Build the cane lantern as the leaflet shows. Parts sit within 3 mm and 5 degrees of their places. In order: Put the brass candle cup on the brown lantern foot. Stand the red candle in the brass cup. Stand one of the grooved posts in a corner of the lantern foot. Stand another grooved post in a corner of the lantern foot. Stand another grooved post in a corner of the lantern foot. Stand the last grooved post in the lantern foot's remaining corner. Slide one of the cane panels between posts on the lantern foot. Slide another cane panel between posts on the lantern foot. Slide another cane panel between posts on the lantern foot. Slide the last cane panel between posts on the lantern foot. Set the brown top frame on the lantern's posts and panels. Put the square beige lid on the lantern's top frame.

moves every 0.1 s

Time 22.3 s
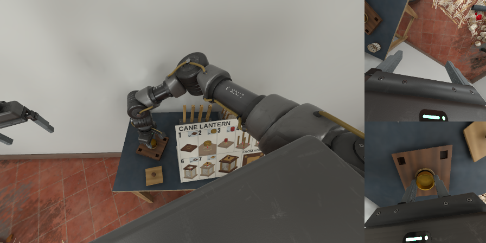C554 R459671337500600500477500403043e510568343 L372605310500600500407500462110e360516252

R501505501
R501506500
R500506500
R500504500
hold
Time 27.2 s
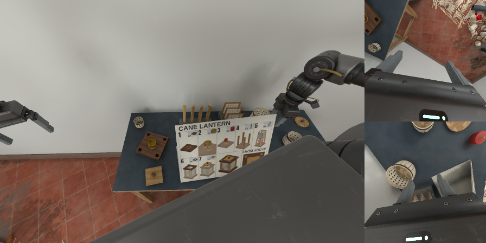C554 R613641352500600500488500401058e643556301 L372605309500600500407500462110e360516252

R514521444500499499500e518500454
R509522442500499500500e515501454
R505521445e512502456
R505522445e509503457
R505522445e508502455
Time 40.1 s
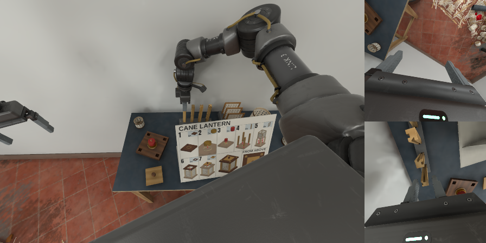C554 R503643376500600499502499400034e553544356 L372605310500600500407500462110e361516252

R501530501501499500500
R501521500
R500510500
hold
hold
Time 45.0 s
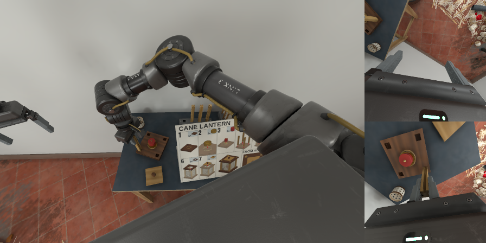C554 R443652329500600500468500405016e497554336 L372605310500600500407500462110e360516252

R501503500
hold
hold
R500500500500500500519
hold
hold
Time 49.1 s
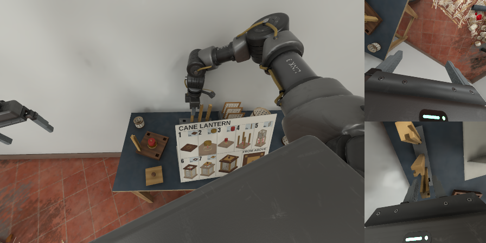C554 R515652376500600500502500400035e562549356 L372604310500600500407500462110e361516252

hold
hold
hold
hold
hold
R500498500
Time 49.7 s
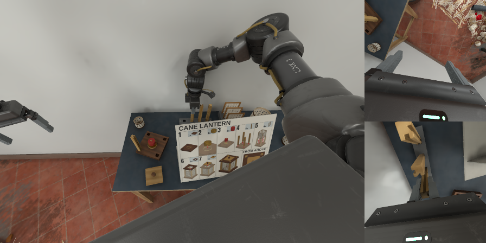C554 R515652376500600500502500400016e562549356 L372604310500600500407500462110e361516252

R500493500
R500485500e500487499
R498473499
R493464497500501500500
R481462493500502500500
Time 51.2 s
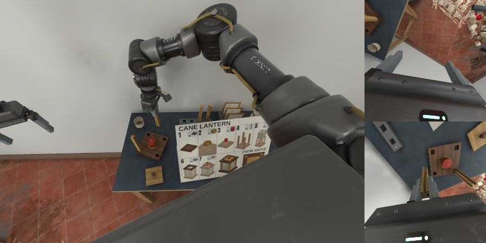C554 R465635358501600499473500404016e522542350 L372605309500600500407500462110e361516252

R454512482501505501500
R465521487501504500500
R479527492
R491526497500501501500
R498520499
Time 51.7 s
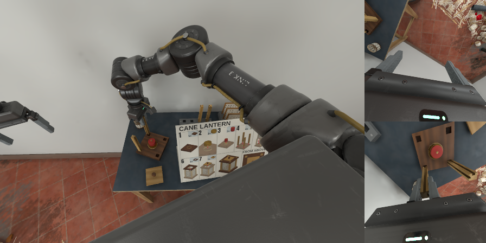C554 R452646353500600500468500405016e507551342 L372605310500600500407500462110e361516252

R501510501
R501503500500500500500
R500499500
hold
hold
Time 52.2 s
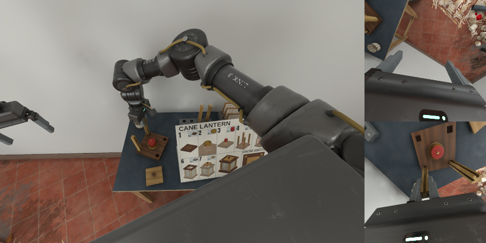C554 R452648353500600500468500405016e507553342 L372605310500600500407500462110e361516252

R500500500
R500501500
R500503500
R500504500
R500505500
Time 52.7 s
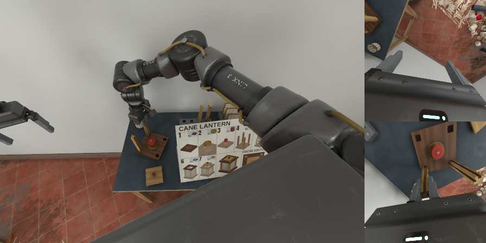C554 R452649353500600500468500405016e506554342 L372605310500600500407500462110e360516252

R500505500
R501505500
R501505500
R500505500
R500505500
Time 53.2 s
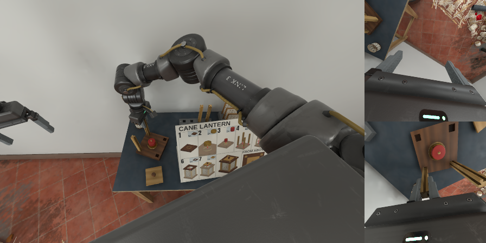C554 R452652353500600500468500405016e506556342 L372605310500600500407500462110e360516252

R500504500
hold
hold
R500500500500500500519
hold
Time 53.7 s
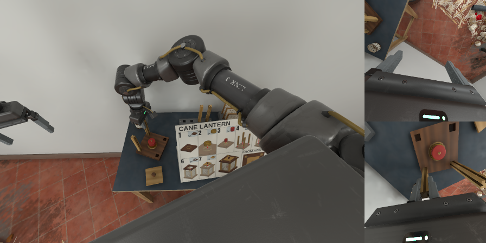C554 R452653353500600500468500405016e506556342 L372605310500600500407500462110e360516252

hold
hold
R500499500
R500492500
R500483500
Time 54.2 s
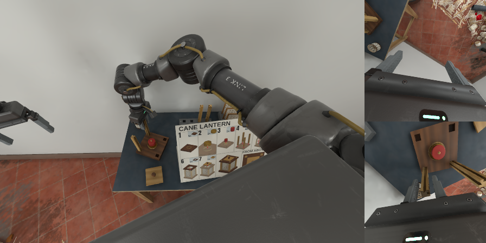C554 R452651353500600500468500405035e506556341 L372605310500600500407500462110e360516252

R500469500
R502459500e507469504
R510459503500499500500
R520467506500498500500
R536479511500497500500
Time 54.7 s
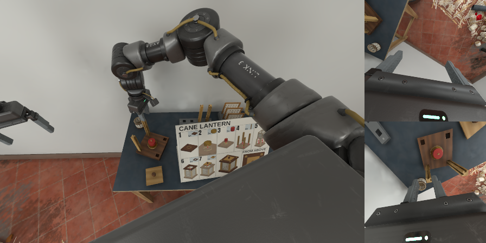C554 R457634355500600500470500405035e512543345 L372605310500600500407500462110e361516252

R549488516500495500500
R557497519499493500500
R557500519499492500500e551493516
R556502518500491499500e550491512
R556501517500490499500
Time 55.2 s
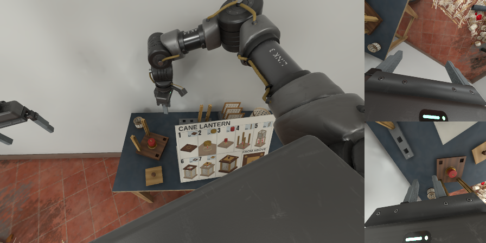C554 R484632363500600500483500402035e536538353 L372605309500600500407500462110e360516252

R556501518500489500500
R557502518500489500500
R557502519500491500500
R556502518500492500500e546496499
R554502518500494500500e542497497
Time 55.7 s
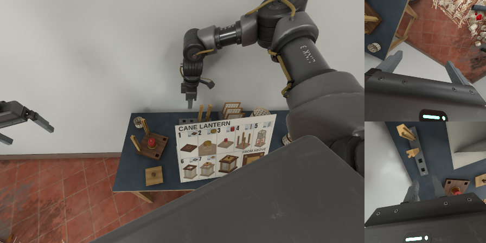C554 R509633371499600500498500400035e562537355 L372605309500600500407500462110e360516252

R550504516500496499500e538500496
R538512512500498499500e527506497
R522522507500498500500
R510535503
R503542501
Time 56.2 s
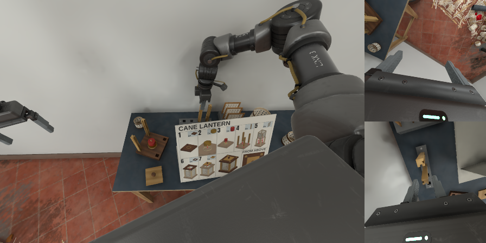C554 R526644377500600500503500400035e574541354 L372605310500600500407500462110e360516252

R500537500
R499526500
R500512500
hold
hold
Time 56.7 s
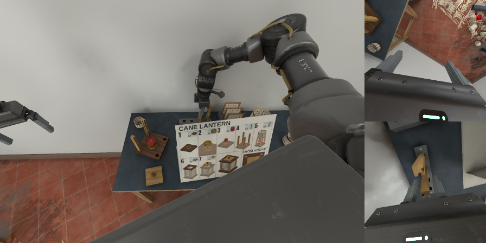C554 R526653377500600500503500400035e572549355 L372605310500600500407500462110e360516252

hold
hold
R500500500500500500466
hold
hold
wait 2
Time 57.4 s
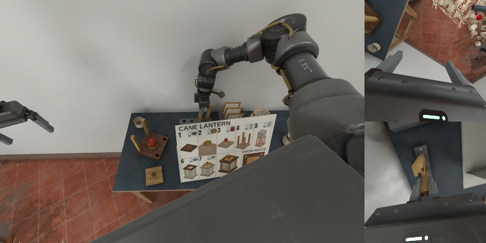C554 R526653377500600500503500400016e572549355 L372605310500600500407500462110e360516252

hold
R500496500
R500488500
R498476498500499500500e500482499
R494464496500496500500
R484460490500490500500
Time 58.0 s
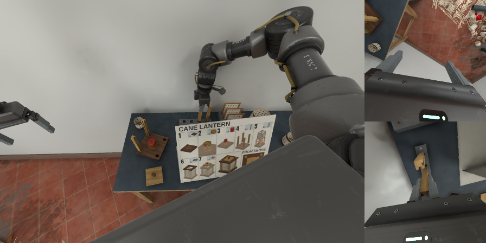C554 R525646376500600500505500400016e573544355 L372606310500600500407500462110e360517252

R471466481500484500500
R459476475500476500500
R454488472500469499500e462487501
R454496472500464499500e457490500
R458500473500463500500e460494499
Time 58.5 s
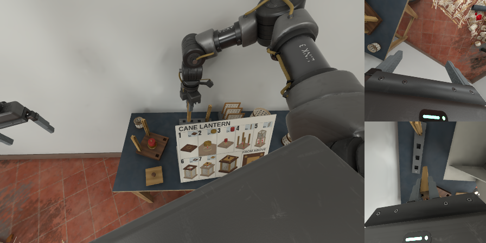C554 R509635366500600500541500409016e559535355 L372605309500600500407500462110e360516252

R458501473499463501500e461496498
R458503472499463500500e457498496
R455505472500466500500e451500493
R452508470500470500500e450503491
R457515473500477501500e455510491
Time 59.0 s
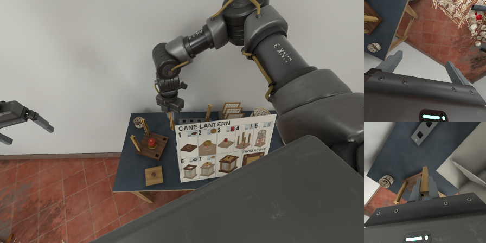C554 R485636351501600500589499454016e536533352 L372605309500600500407500462110e360516252

R467524479500484501500
R482528489500492501500
R493525495500497500500
R499517499500499500500
hold
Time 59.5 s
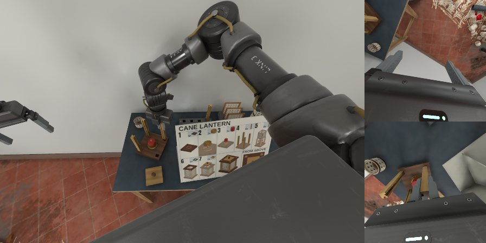C554 R475647345500600500595500468016e525542350 L372605309500600500407500462110e360516252

R500502500
hold
hold
hold
hold
R500501499
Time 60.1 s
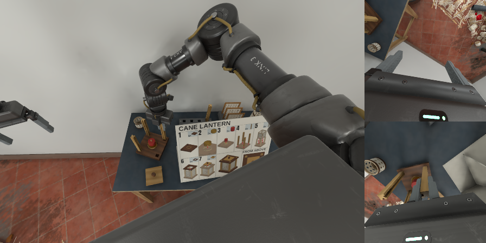C554 R475648345500600500595500468016e525542350 L372605309500600500407500462110e360516252

R500503499
R500505499
R500505500
R500505500
R500505500
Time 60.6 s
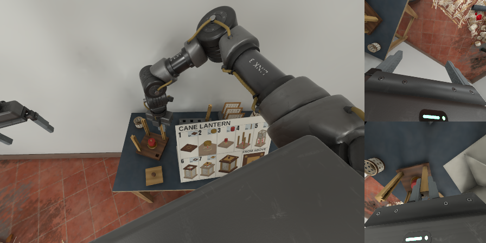C554 R475650345500600500595500468016e524544351 L372605310500600500407500462110e361516252

R500505500
R500505500
R500505500
hold
hold
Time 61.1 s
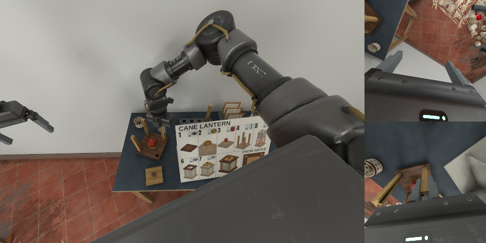C554 R475652345500600500595500468016e524546351 L372605310500600500407500462110e360516252

R500500500500500501500
hold
hold
R500500500500500500519
hold
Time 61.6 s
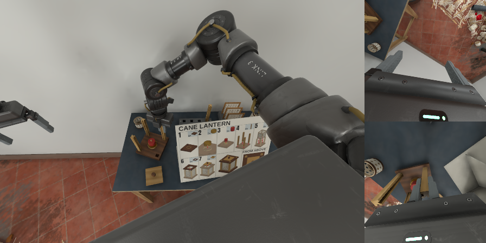C554 R475652345500600500595500468016e524546351 L372605310500600500407500462110e360516252

hold
hold
hold
hold
R500496500
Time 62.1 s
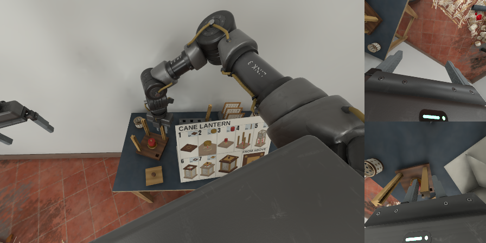C554 R475652345500600500595500468035e524546351 L372605310500600500407500462110e360516252

R500489500
R500475500
R500459500500499500500e508468499
R506450502500495500500e513460498
R515451507500489500500e522459499
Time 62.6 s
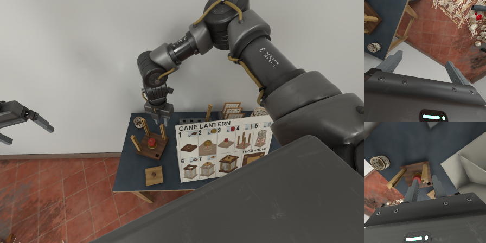C554 R477635346500600500596500472035e528535350 L372605310500600500407500462110e361516252

R528460514500481500500e530464500
R541470522500473500500
R548482525499465499500
R549490525500459499500e548493505
R544495522500456500500e543499504
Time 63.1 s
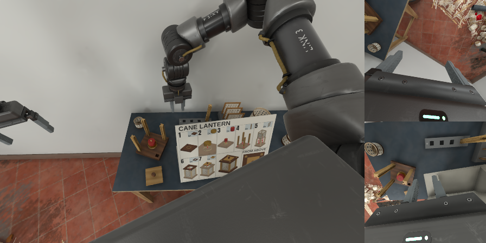C554 R494624355500600500598500519035e547522351 L372605310500600500407500462110e360516252

R541498521500455500500e543505504
R539498520500455500500e537503501
R539499520500455500500e538508501
R542499521501455500500e538507499
R545501523501455500500e541511498
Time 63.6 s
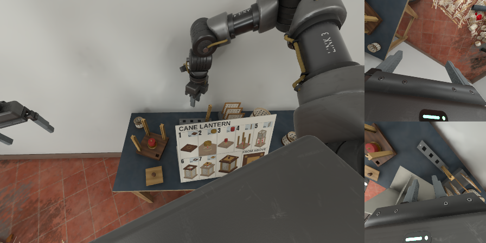C554 R515624365500600500557501582035e568525352 L372605310500600500407500462110e361516252

R548506525500458500500e539511496
R548514525500464500500e538517496
R542525521500471499500e531523498
R529537515501479499500e517530502
R516547508500487500500e508536504
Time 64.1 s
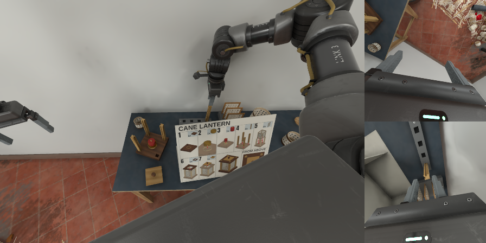C554 R537635377500600500501500600035e583535351 L372605310500600500407500462110e360516252

R506552503500494500500e501539505
R501546501
R499533500
R499519500
R500508499
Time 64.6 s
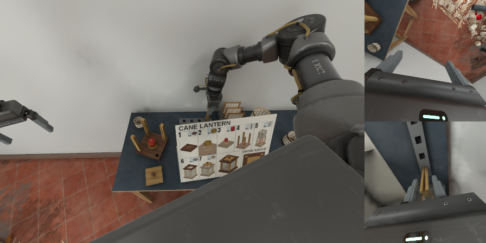C554 R538652377500600499498501600035e582548353 L372604310500600500407500462110e361516252

hold
hold
hold
R500500500500500500466
hold
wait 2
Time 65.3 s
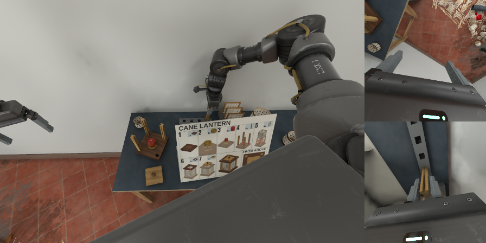C554 R538652377500600500498500600016e582549353 L372604310500600500407500462110e361516252

hold
hold
R500498500
R500492500
R499482499
R497467497500504500500
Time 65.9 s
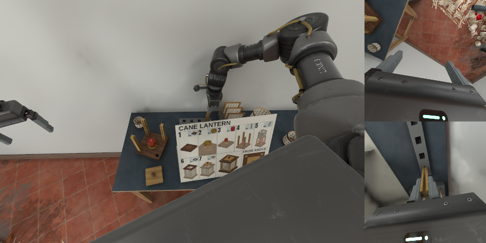C554 R537649377500600500498500600016e583547353 L372604309500600500407500462110e361516252

R493455494500508500500
R482452486500513500500
R471458476500517500500
R461470468500523499500e476482504
R455480465499529500500e468488506
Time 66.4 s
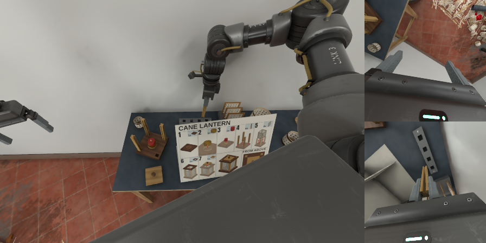C554 R527629368500600501522499597016e580536352 L372604310500600500407500462110e360516252

R455490465499534500500e465496507
R457496466499537500500e463499506
R461500468500538500500e459492503
R462501469500538500500e459493502
R463502470500538500500e460498501
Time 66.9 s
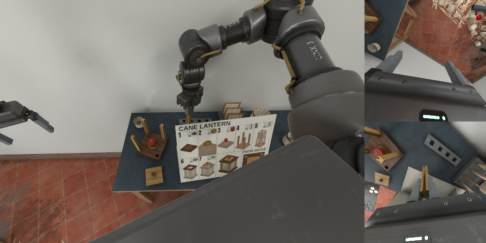C554 R508627353500600500570499571016e561533354 L372605309500600500407500462110e360516252

R463502470500538501500
R462503469500538501500
R460502468500538500500e455501496
R456504465499537500500e447495491
R454507463500534500500
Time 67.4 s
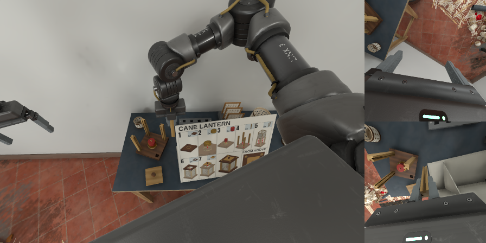C554 R488628338500600500599500514016e538534353 L372605309500600500407500462110e360516252

R454514463500529500500
R457522465500523500500
R468532475500518501500
R480539484500513501500
R492535493500507501500
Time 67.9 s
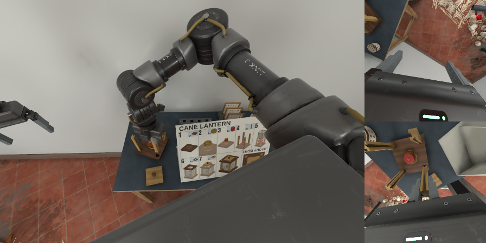C554 R468641322500600500595500470016e516546347 L372605310500600500407500462110e361516252

R498525497
R500513500
R500505500500500500500
hold
hold
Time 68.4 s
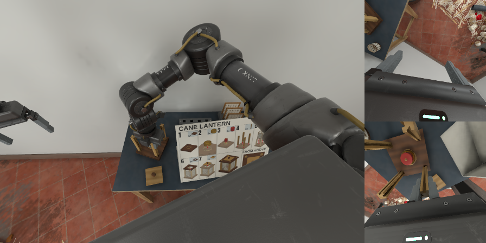C554 R467648321500600500595500468016e514551347 L372605310500600500407500462110e360516252

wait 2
R501501501
R501502501e499497500
R501504500e499499500
R500504500
R500506499
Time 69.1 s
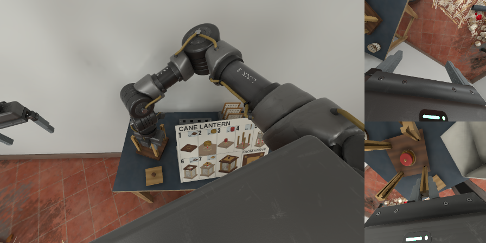C554 R467649321500600500595500468016e514551347 L372605309500600500407500462110e360516252

R500503500
R500505500
R500505500
R500505500
R500504500
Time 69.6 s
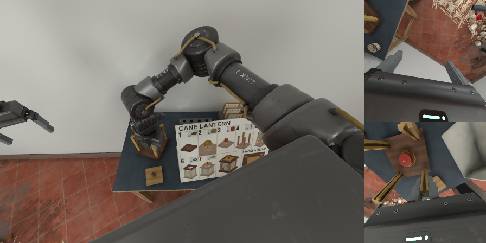C554 R467652321500600500595500468016e514553346 L372605310500600500407500462110e360516252

hold
hold
hold
R500500500500500500515
hold
hold
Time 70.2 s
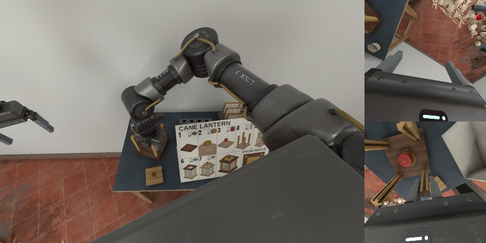C554 R467652321500600500595500468022e514554346 L372605310500600500407500462110e360516252

hold
R501496500
R501489500
R500476500
R500462500
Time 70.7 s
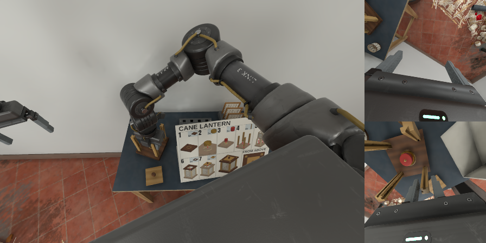C554 R467648321500600500595500468031e514550347 L372605309500600500407500462110e361516252

R503454503500501500500
R509455509500503500500
R519464519500506500500
R530476530500508500500e539479512
R538489538499510499500e544489513
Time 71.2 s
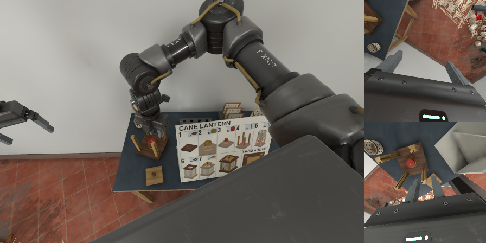C554 R472630326500600500593501463031e526536350 L372605310500600500407500462110e361516252

R540498541499511499500e547497513
R541504542500514500500e547504511
R542507541501517500500e547506509
R544508539500519500500e549507507
R545508536500521500500e547506504
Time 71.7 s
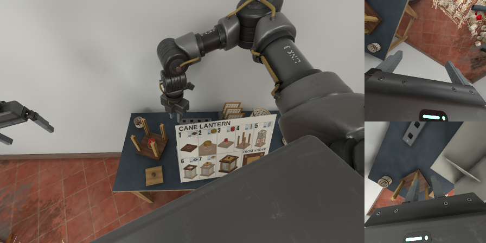C554 R495630348500600500580500440031e550537355 L372605310500600500407500462110e361516252

R548509532500523500500
R551509527500525500500
R553509522500525500500
R556508517501525499500
R557508511501523499500e551505490
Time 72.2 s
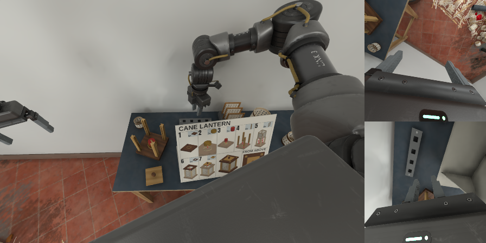C554 R517634360500600499552500414031e575541354 L372605309500600500407500462110e360516252

R558508506500522500500e553504486
R557508501500520500500
R557508497500517500500
R557508495500514500500
R558508494500512500500
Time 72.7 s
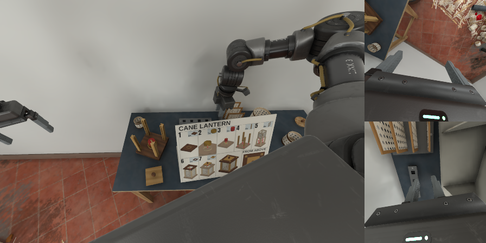C554 R549638362499600500517500401031e602545345 L372604310500600500407500462110e360516252

R556509493500510499500
R553509493500508499500
R543511495500506499500e531504477
R528511497500504500500e518503485
R513509499e508503493
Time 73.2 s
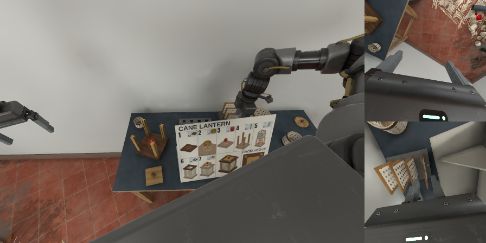C554 R572644359500600500504500400031e619548333 L372605310500600500407500462110e360516252

hold
R501501500
hold
R500500500
R500501500500501500494
